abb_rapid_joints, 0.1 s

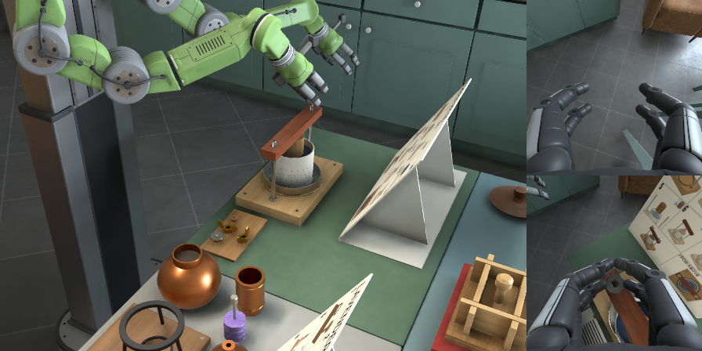R joints -48 -12 59 62 32 -82 102, 436 250 1021, 32 55 -77, 87 -50 0, 0, tips 18 -6 146, 18 7 146, -18 21 146, -18 -19 146. L joints 60 -20 57 58 18 -64 107, 348 666 928, 32 56 -77, 87 -50 0, 69, tips 19 43 147, 18 -43 146, -18 -42 147, -18 43 146. Torso joints 821. Base. Camera 950 -974 1676, -39 73 -56, 88 48 1
T_ROB_R: MoveAbsJ [-48.0,-12.2,58.7,61.9,31.9,-82.3,101.5], vmax, fine, tool0;
T_ROB_R: g_MoveTo 0.0;
T_ROB_R: Set_thumb [18.4,-6.4,145.7];
T_ROB_R: Set_index [18.4,6.6,146.2];
T_ROB_R: Set_middle [-18.4,21.3,146.4];
T_ROB_R: Set_ring [-18.4,-19.4,146.4];
T_ROB_L: MoveAbsJ [60.4,-20.4,56.5,58.2,17.6,-63.6,106.8], vmax, fine, tool0;
T_ROB_L: g_MoveTo 69.3;
T_ROB_L: Set_thumb [18.7,42.7,146.6];
T_ROB_L: Set_index [18.4,-42.6,146.3];
T_ROB_L: Set_middle [-18.4,-42.4,146.8];
T_ROB_L: Set_ring [-18.4,42.6,146.5];
Set_torso [821.0];
Set_base [0.0,0.0,0.0];

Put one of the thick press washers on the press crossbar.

T_ROB_R: MoveAbsJ [-48.3,-12.6,58.1,62.2,31.1,-81.1,101.2], vmax, fine, tool0;
T_ROB_R: Set_thumb [18.4,-4.2,144.7];
T_ROB_R: Set_index [18.4,3.1,144.9];
T_ROB_R: Set_middle [-18.4,17.3,144.9];
T_ROB_R: Set_ring [-18.4,-14.9,144.9];
T_ROB_L: g_MoveTo 70.1;
T_ROB_L: Set_thumb [18.7,43.4,146.6];
T_ROB_L: Set_index [18.4,-42.5,146.3];
T_ROB_L: Set_middle [-18.4,-42.6,146.8];
T_ROB_L: Set_ring [-18.4,42.5,146.5];
